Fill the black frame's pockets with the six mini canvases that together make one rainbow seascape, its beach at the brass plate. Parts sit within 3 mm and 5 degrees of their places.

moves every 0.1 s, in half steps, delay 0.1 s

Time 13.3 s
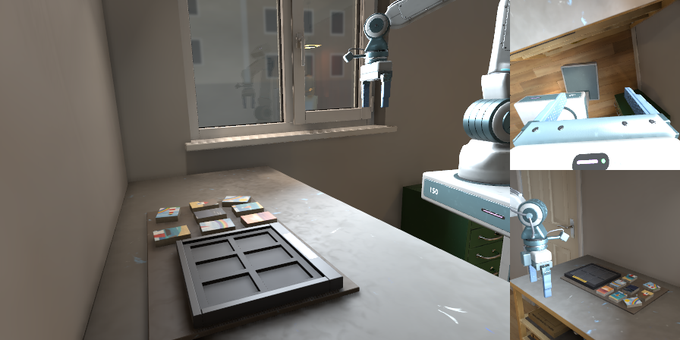C512 R596507496499600500488500599110e673424461

hold
B504500503
B516500511
B532501522
B546501532
R494502498 B556502538
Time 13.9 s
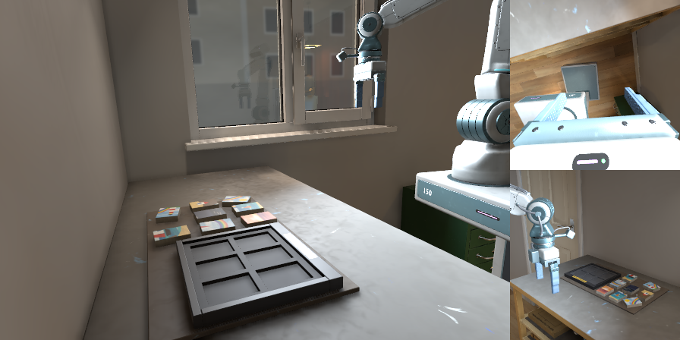C512 R586507491499600500484500599110e667424460

B560502540
B560502541
B554502535
B544501529
B529501519
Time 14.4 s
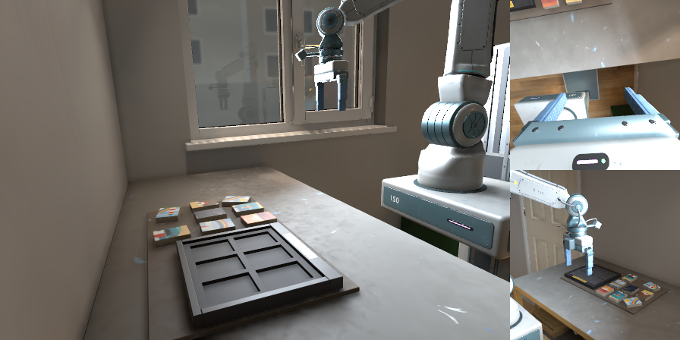C512 R553507473500600500471500596110e638424453

B514500508
hold
hold
hold
R500500500
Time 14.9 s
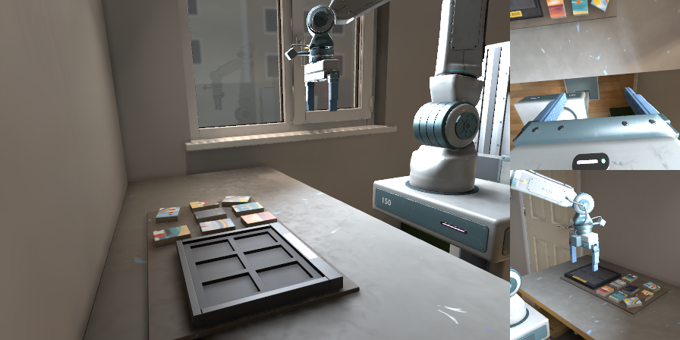C512 R548507469499600500468500595110e630424451

hold
hold
R490508498500490500494
R476520496500480500488
R450542494500472500500
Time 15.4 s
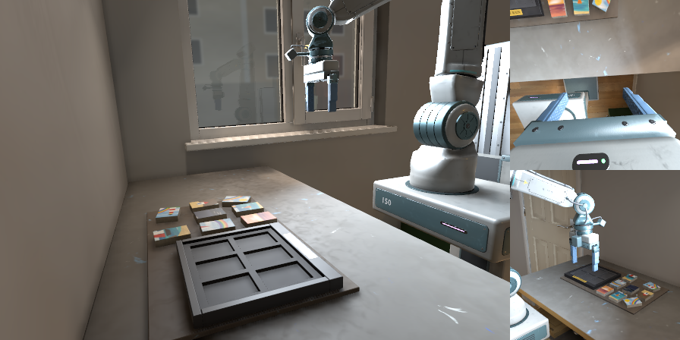C512 R547508469499600499464500593098e630424451

R428558491500466500495
R413568489500462500500
R409570490502462501494
R411572491502462501500
R410572488500462500500
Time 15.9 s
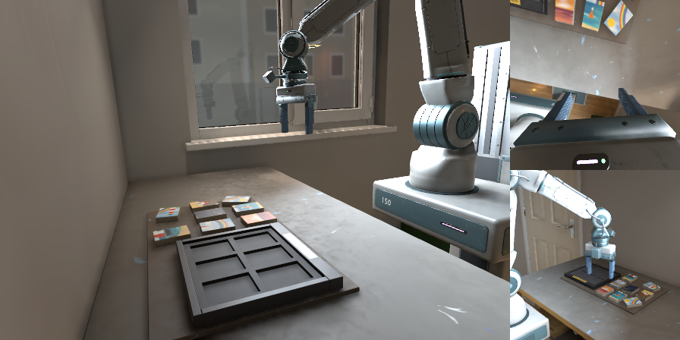C512 R527523467500600500438500578087e605424443

R410572488499462502500
R410572488499462502500
R409570490499462502500
R409570490500462500500
R411570489500462500500
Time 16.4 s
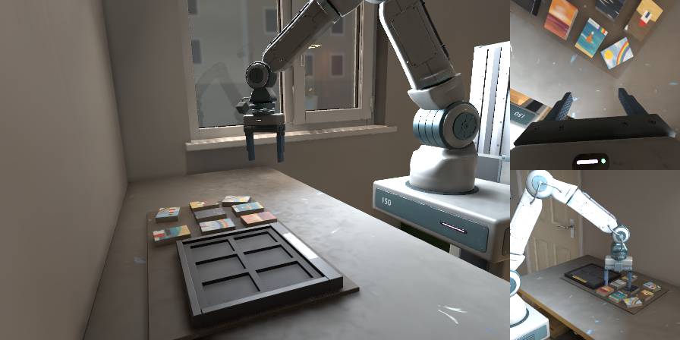C512 R504542463500600500415500553087e575434438

R414568488499462502500
R426560490499462502500
R444550494501464503500
R467536497501472503500
R484524497499482502500
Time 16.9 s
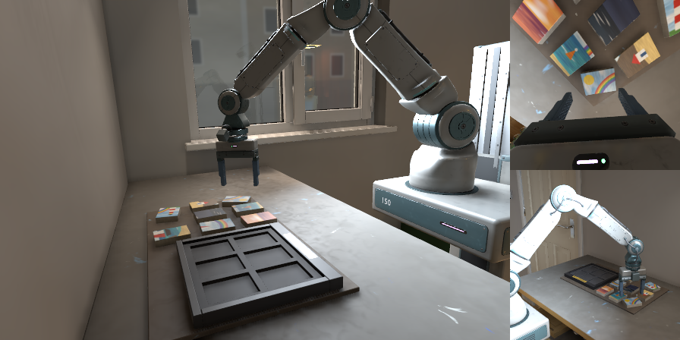C512 R486557461500600500403500523087e556448439

R496514500500492500500
hold
hold
R500500500
R500500500
hold
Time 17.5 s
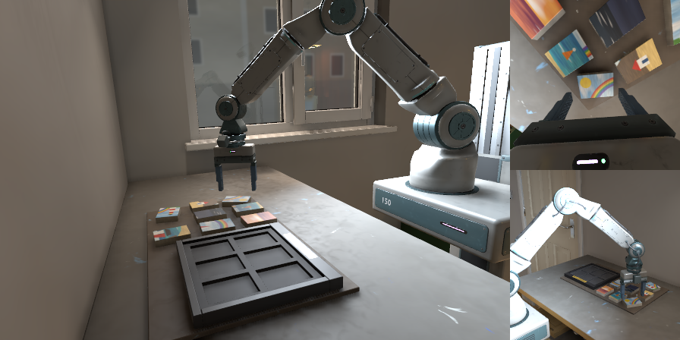C512 R485560461500600500402500517087e553451440

hold
R499506497
R496512494
R494518493
R496522494
R499524497
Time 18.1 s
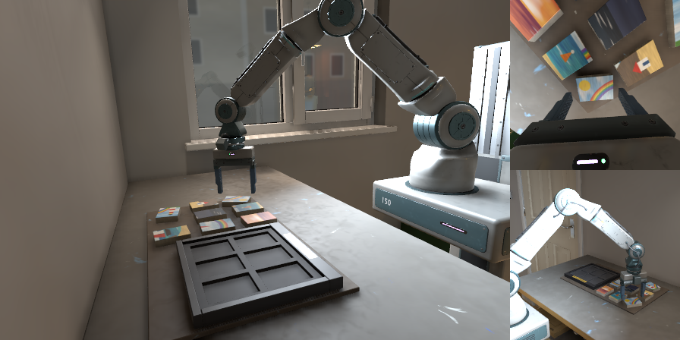C512 R484562460500600500402500518087e552452440

R500526500e489512495
R500520500e491510496
R500512500500498500500e494506498
hold
hold
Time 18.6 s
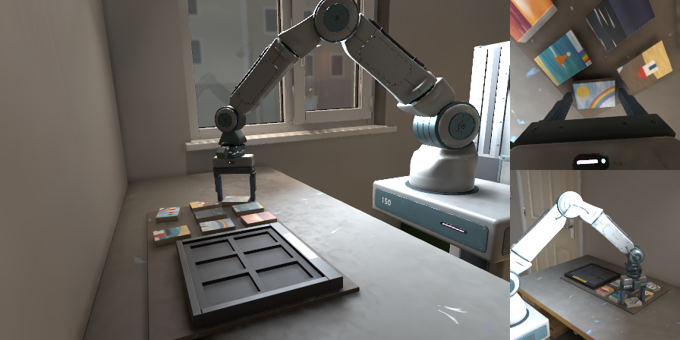C512 R484567459500600500401500517087e549454439

hold
R500500500500500500478
hold
hold
hold
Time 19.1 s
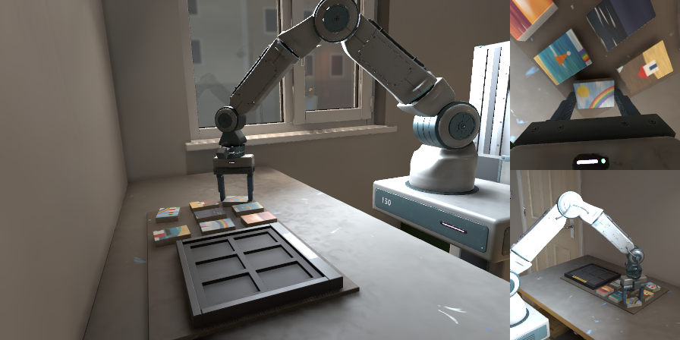C512 R484567460500600500401500517069e549454440

hold
hold
R500486500500500500496
R500468500500502500500
R499452497500510500500
R499450491500520500500
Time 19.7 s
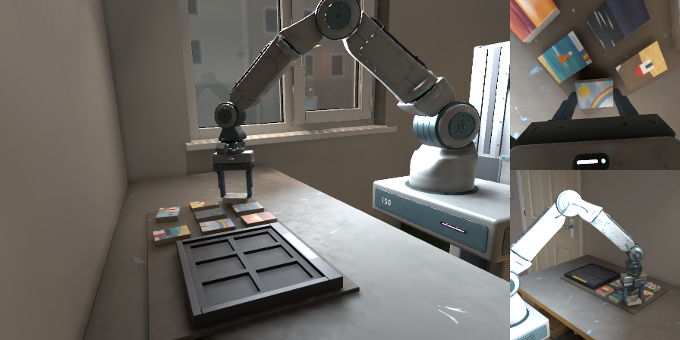C512 R484563460500600500402500518067e551453439

R496460479500532500500
R495472465500538500500
R496486459500540500500
R495494455500540500500
R495500455500540500500
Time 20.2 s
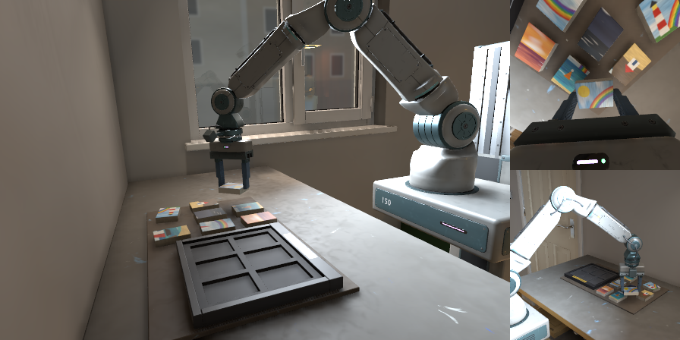C512 R483556452500600500411500546067e554450434

R494500452500540500500
R493500454500540500500
R493500454500540500500
R493500454502540501500e503510458
R495500455502540501500e503510458
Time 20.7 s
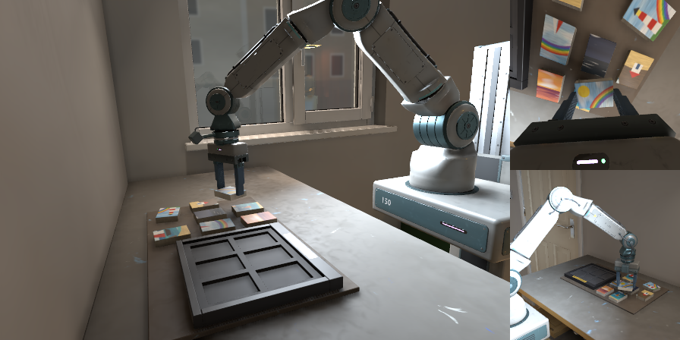C512 R482556440500600500433500575067e554451426

R496500453500542500500e503510462
R495500455499542502500
R493500454499540502500
R493498454500540500500
R493500454500540500500
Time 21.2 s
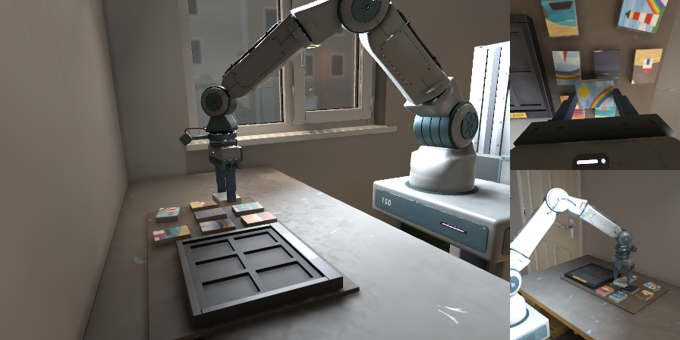C512 R481556428500600500464500593067e555454416

R495500455500540500500
R495500455500540500500
R493498454500540500500
R493500454500540500500
R493500454499540502500
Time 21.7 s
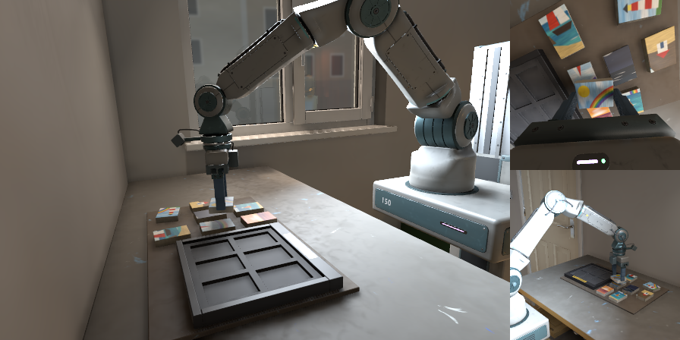C512 R479556416500600500500500600067e556457408

R495500455499540502500
R495500455500540500500
R493500454500542500500e505522463
R493500454500542500500
R494500452500540500500
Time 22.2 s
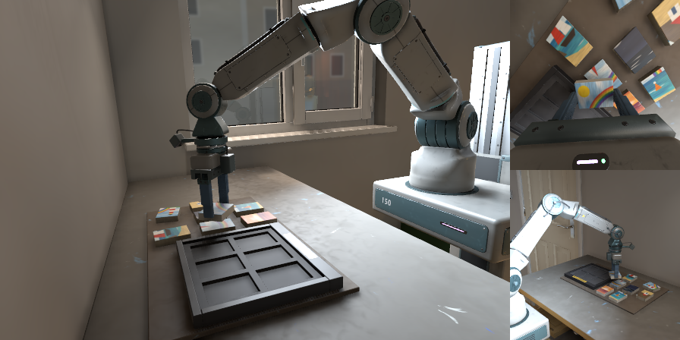C512 R478556405500600500536500593067e557461400

R495500455500540500500
R495500455499540502500
R495500455499540502500
R495500455500540500500
R493504454500540500500
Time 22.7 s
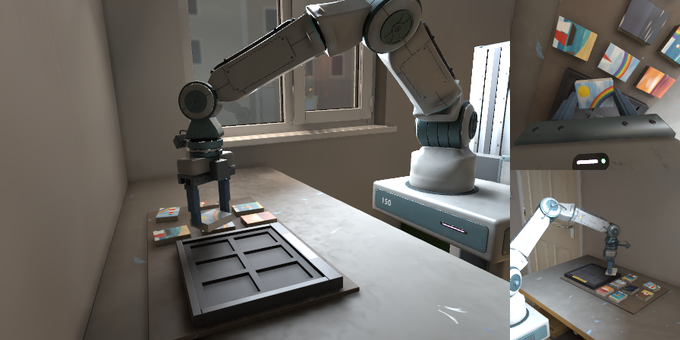C512 R477556393500600500566500575067e558466392

R493506460502540501500
R495508465500540500500
R499512476500542500500
R497512486499540502500
R499512493499532502500
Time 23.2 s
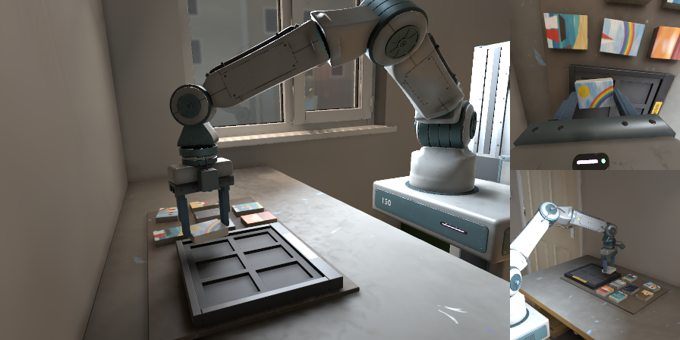C512 R476558384500600500589500546067e558472387

R499510497500524500500
R500508500500514500500
R500506500
R502504501
R502504501
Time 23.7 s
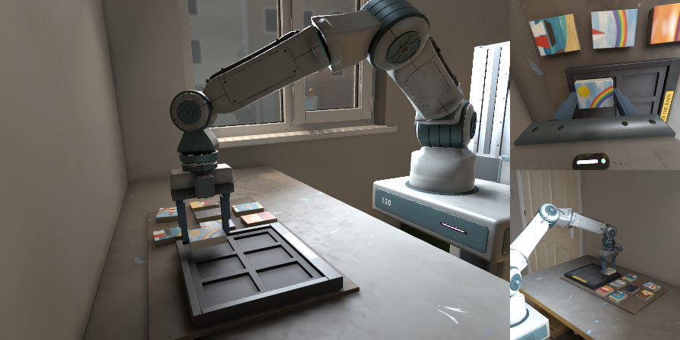C512 R475560383500600500595500532067e558474385

hold
hold
hold
R504502500
R509506499
R512510498e509502489
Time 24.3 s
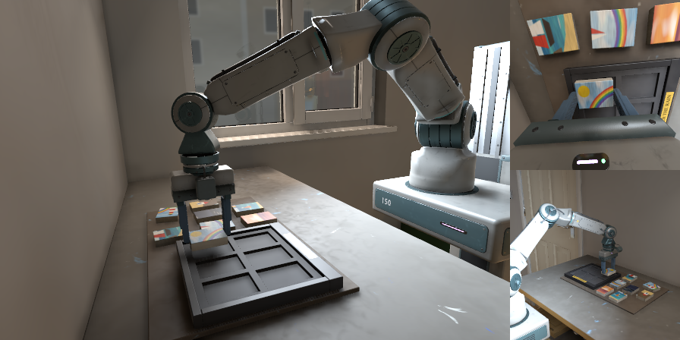C512 R476561383500600500595500532067e558474385

R510512498
R505514498
R503514499
R500514500
R500512500
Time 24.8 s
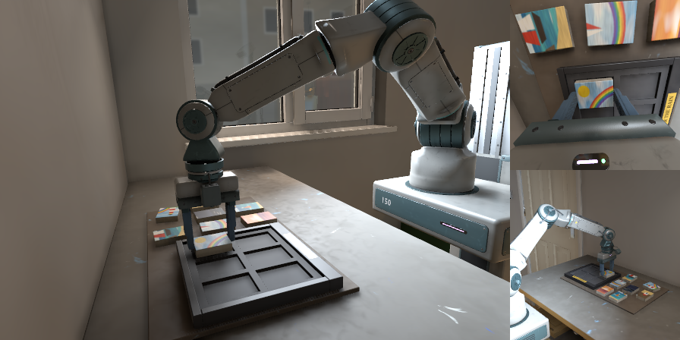C512 R478564383500600500595500532067e560475383

R500508500
R499504502
hold
hold
R500504500503500499511
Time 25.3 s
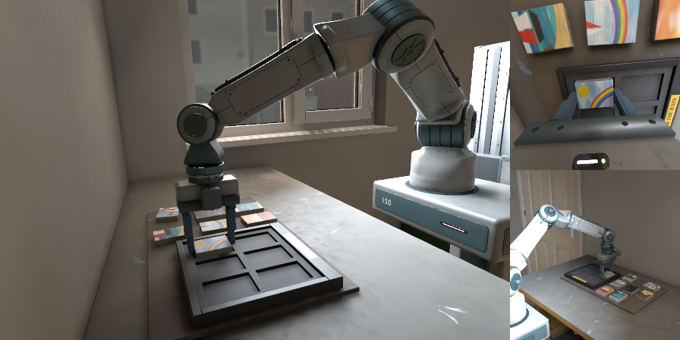C512 R478565383500600499595500533067e559475383

hold
hold
R499498502500500500500
R501490503
R500480500
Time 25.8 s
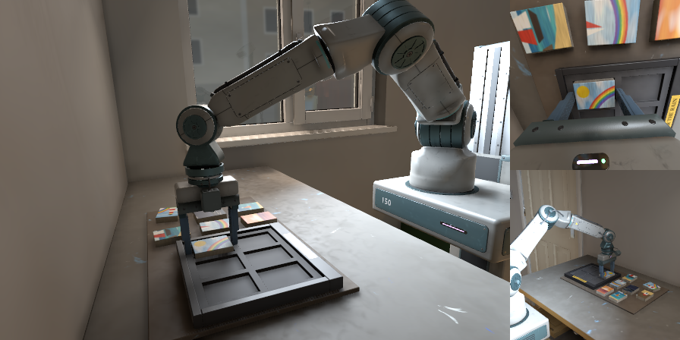C512 R478566383500600500595500533078e559476383

R501470503
R499462508500502500500
R497466533
R494476565500502500500
R492492592500502500503
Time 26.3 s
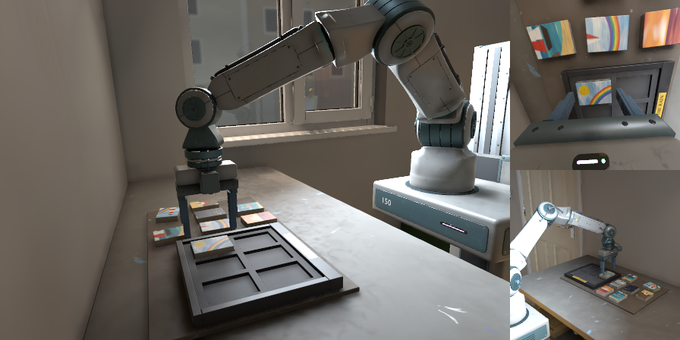C512 R477558387500600500595500532078e560472385

R491504603500504500500e477490534
R492510596500504500506e476496531
R494514580e478500527
R496512557500502500503
R496510529
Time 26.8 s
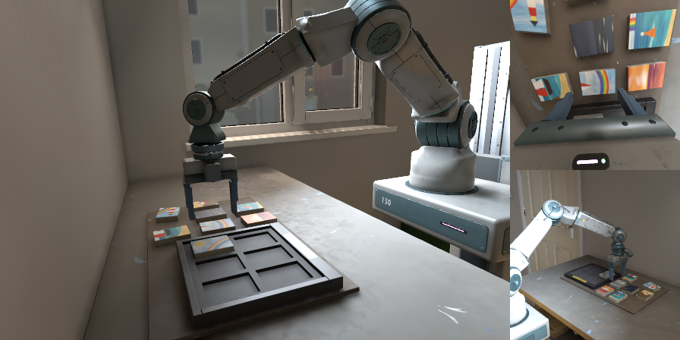C512 R475560410500600500596500529087e555469393

R500508511
R501506503
hold
hold
R500500500
hold
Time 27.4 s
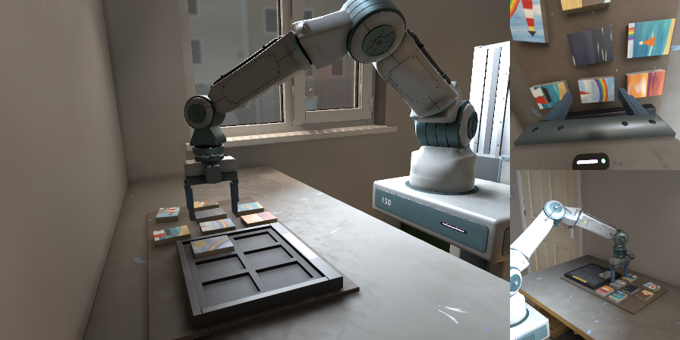C512 R475561413500600500596500529087e554469395

hold
R503506499
R505510498
R506516496
R506518496
R503522497
R500522500
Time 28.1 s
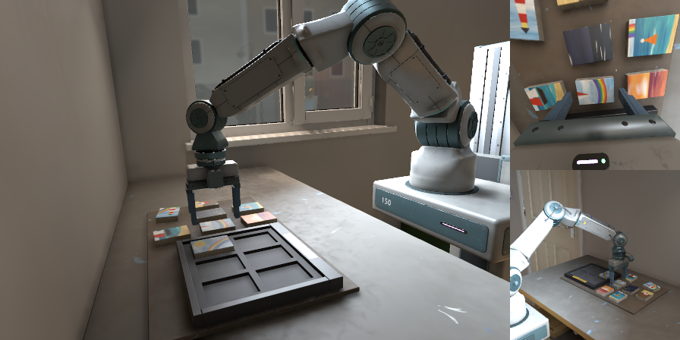C512 R476564412500600500596500529087e554470394

R500516500
R499510502
hold
hold
R500500500
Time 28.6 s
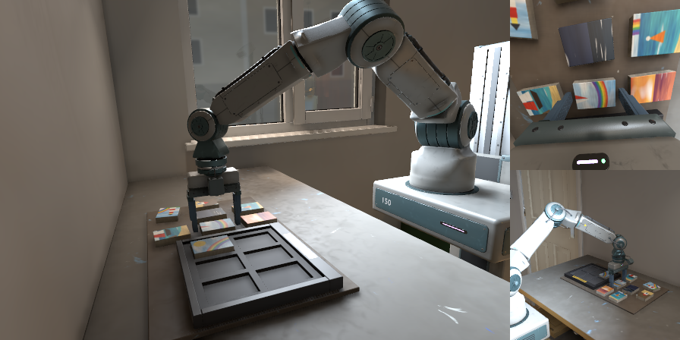C512 R476568412500600500596500529087e553472394

R500500500500500500478
hold
hold
hold
hold
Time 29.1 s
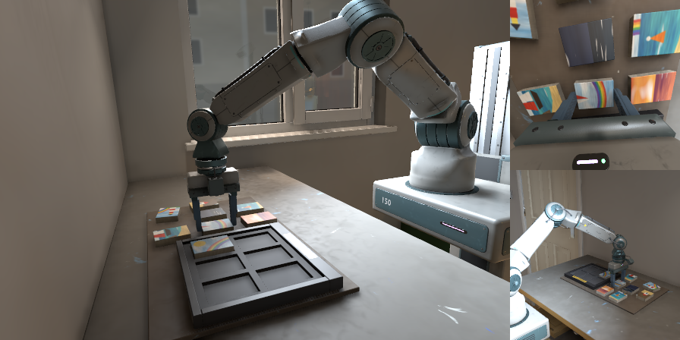C512 R476568412500600500596500529068e553472394

hold
R502484501500500500496
R502468501500498500500
R501454498500490500500
R500452496500480500500
R500460489501470498500
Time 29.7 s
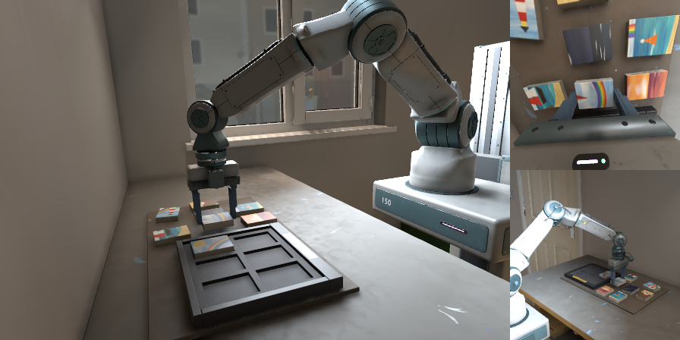C512 R476562412500600500595500532067e554469395

R503472484501464498500
R504486480500460500500e507492499
R503496477500460500500
R503500477500460500500
R503500477500460500500
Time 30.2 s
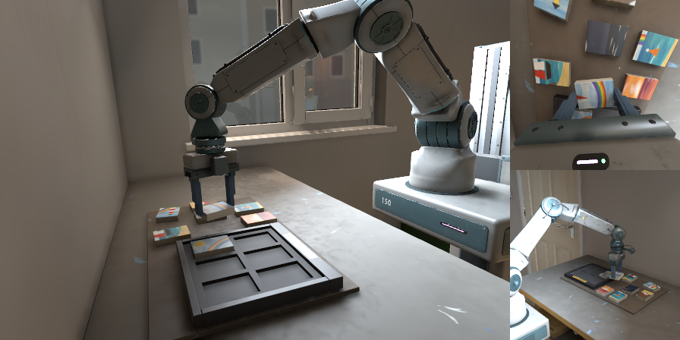C512 R477556408500600500581500559067e557465395

R504500480498460499500
R505500478498460499500
R503500477500460500500
R503500477500460500500
R503500477500460500500
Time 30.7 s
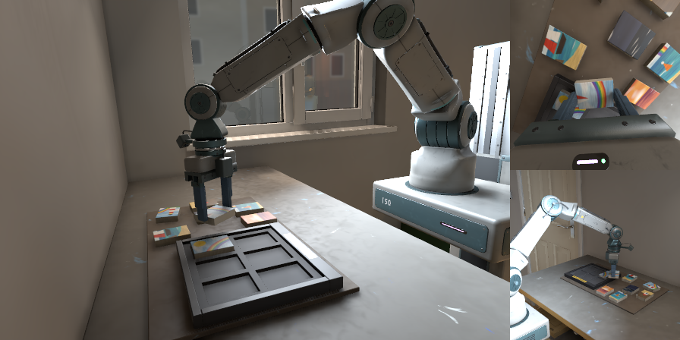C512 R478556402500600500554500584067e558463396

R502500479500460500500
R504500480500460500500
R505500478501460498500
R503498477501460498500e502500496
R503498477500460500500e502500496
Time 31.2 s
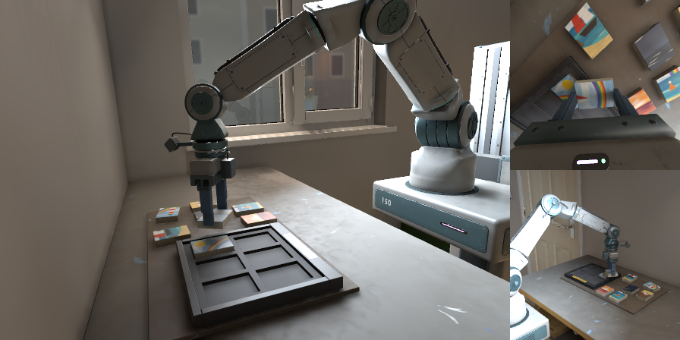C512 R479556397500600500521500598067e558462397

R504500480500460500500e503498499
R504500480500460500500
R503500477498460499500
R503500477498460499500
R503500477500462500500
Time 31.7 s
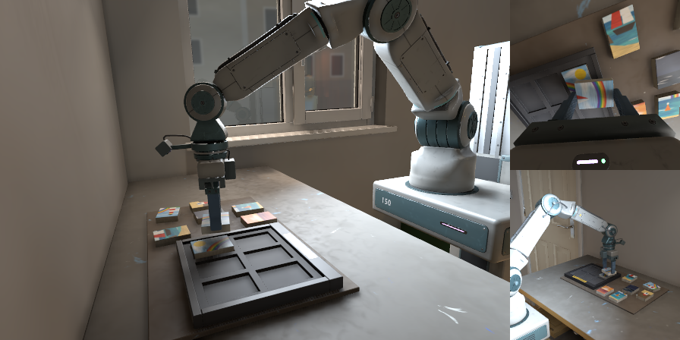C512 R480556391500600500485500599067e559461397

R503500477500462500500
R503500477500460500500
R504500480500460500500
R504500480500460500500
R505500478500460500500
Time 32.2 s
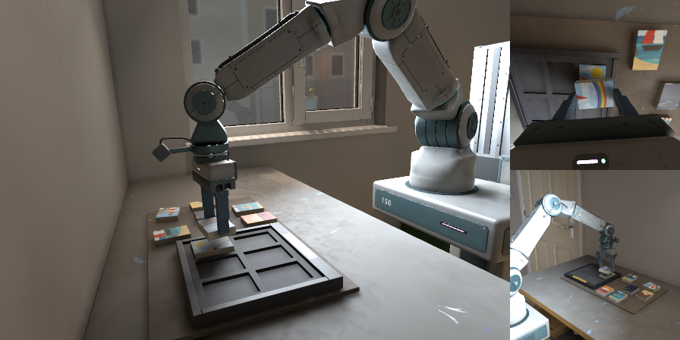C512 R480556385500600500452500588067e559461398

R503500477500460500500
R503500477500460500500
R503500477500460500500
R502498479500460500500e500502496
R505498478500460500500
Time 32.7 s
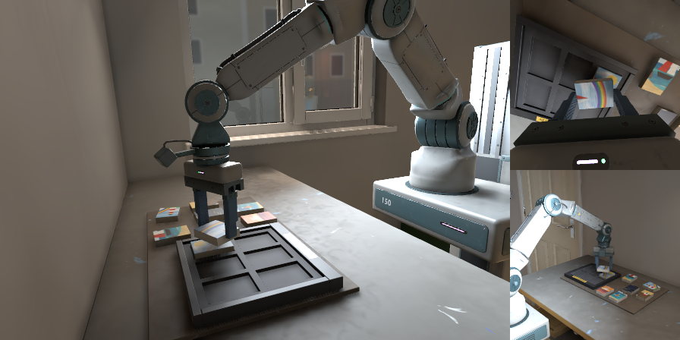C512 R481556380500600500424500565067e558461399

R505500478501460498500
R504500480501460498500
R502500479498460499500
R503500477498460499500
R503500477500460500500
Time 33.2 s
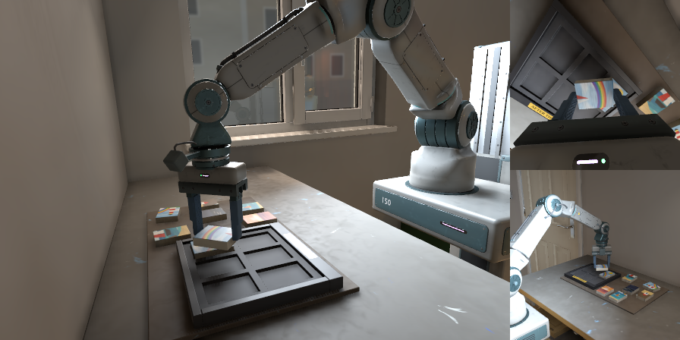C512 R482556374500600500406500534067e558461398

R503502477500462500500
R504504480500462500500
R503506482500460500500
R503508484500460500500
R503510488500460500500
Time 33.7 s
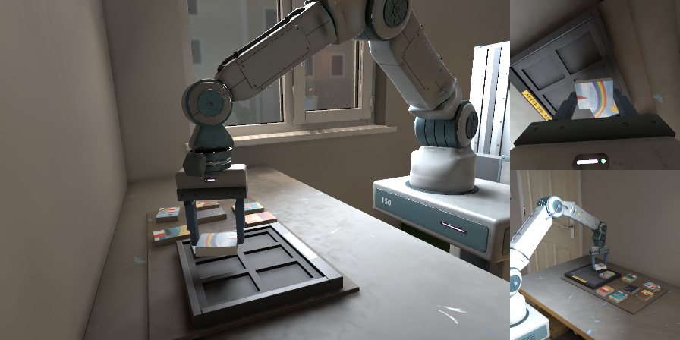C512 R483557369500600500400500499067e557462399

R500512494500462500500
R502512496500468500500
R501510498500476500500
R500508500
R499506502500496500500
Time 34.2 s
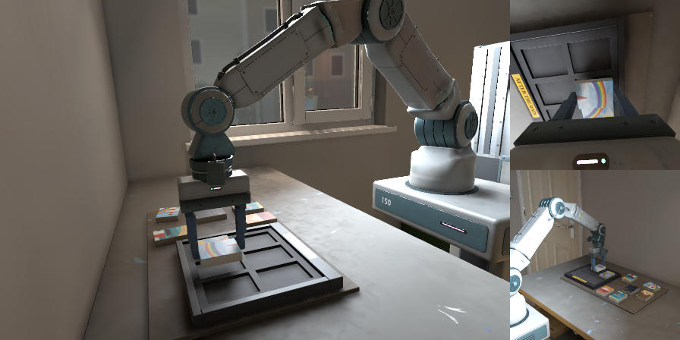C512 R484560367500600500405500469067e555463400

R500506500
hold
hold
hold
R500506500e500504494
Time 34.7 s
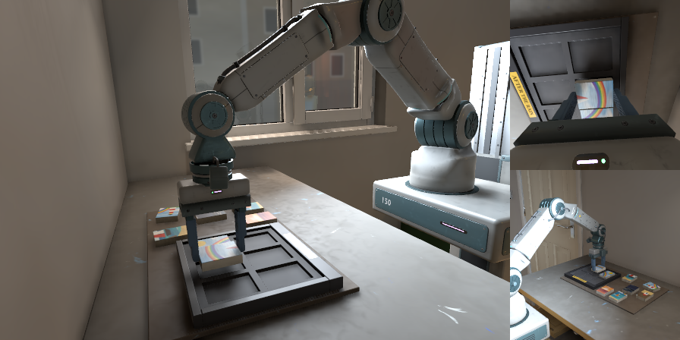C512 R484561367500600500405500468067e555464400

R499512502e499506493
R500516500e498508495
R499516502e496508498
R499514502e496506498
R500512500e496504498
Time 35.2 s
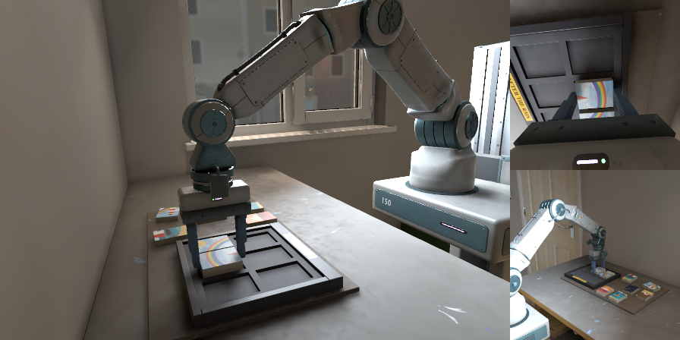C512 R484564367500600500405500468067e554465399

R500510500500498500500e498504499
Re498502499
hold
hold
hold
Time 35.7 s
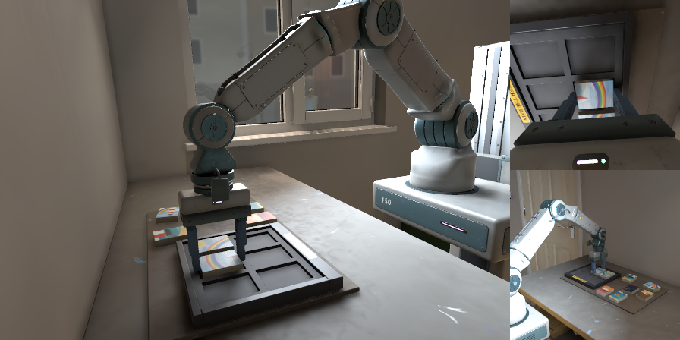C512 R484565367499600500406499467067e554465399

R502504501500500500511
hold
R500504500
hold
R500498500
R500486500
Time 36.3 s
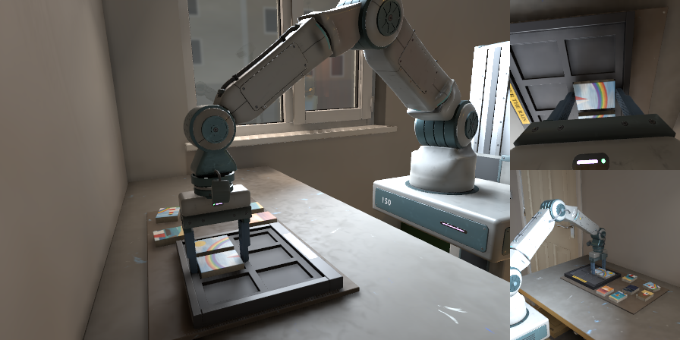C512 R484566367500600500406499467078e554466399

R499474502
R496462505
R490462513
R471468533501498498500
R454478557501498498503
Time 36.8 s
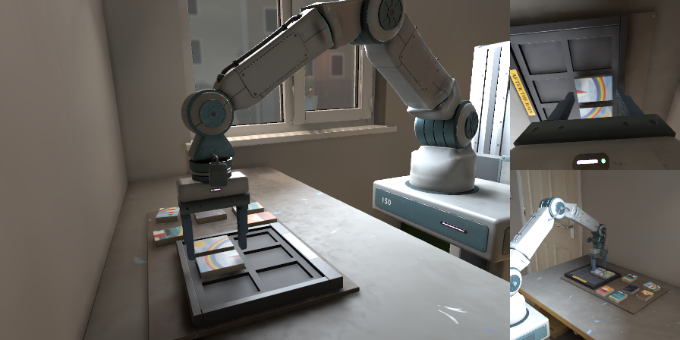C512 R483559368499600500406499467078e555463400

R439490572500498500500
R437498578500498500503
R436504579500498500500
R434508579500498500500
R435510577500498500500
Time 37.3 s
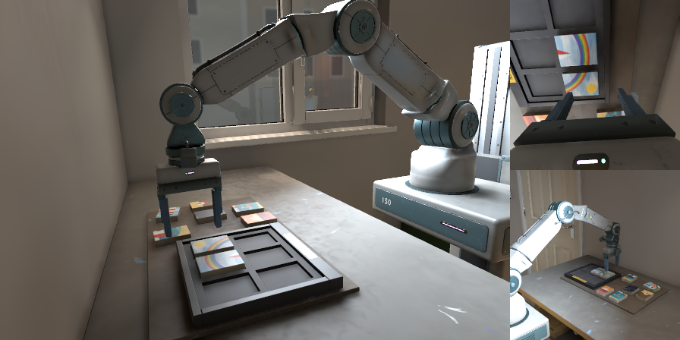C512 R468557385500600500406500465083e547467409

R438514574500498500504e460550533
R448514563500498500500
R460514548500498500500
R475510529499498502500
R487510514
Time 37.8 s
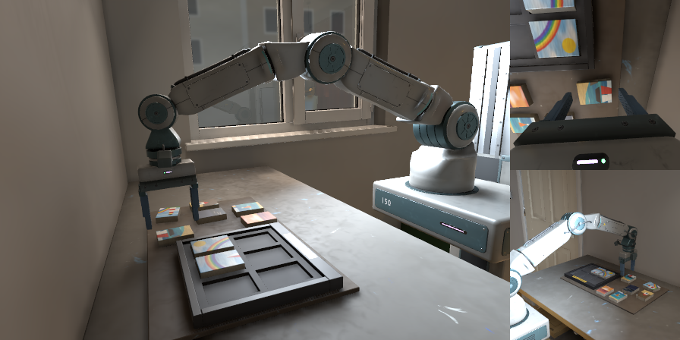C512 R454560402501600500407501463087e537479418

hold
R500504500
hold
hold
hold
